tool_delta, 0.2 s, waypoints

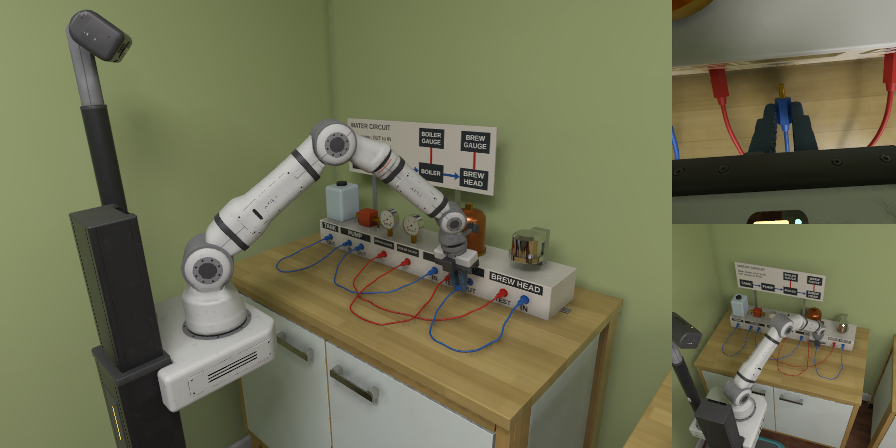R 318 606 1199, 19 97 18, 69 0 -73, 14. Base. Camera 652, -2 32 95, 100 5 0

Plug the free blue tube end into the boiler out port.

R510500503500501499486 B501500500
